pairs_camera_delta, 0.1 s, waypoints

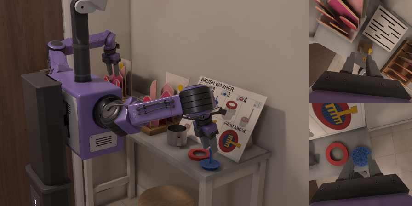R 226 179 1670, 26 85 46, 55 27 -79, 41. L -229 -165 2325, 10 88 47, 84 18 -51, 35. Base. Camera 1595, 0 -95 -32

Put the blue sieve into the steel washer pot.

R: position x=+3 y=+13 z=+8 rotation rx=+0.1 ry=+0.0 rz=-0.1 | L: position x=+1 y=+0 z=+0 rotation rx=+0.3 ry=+0.1 rz=-0.4 | base forward=+0 left=+0 turn_left=+0.0
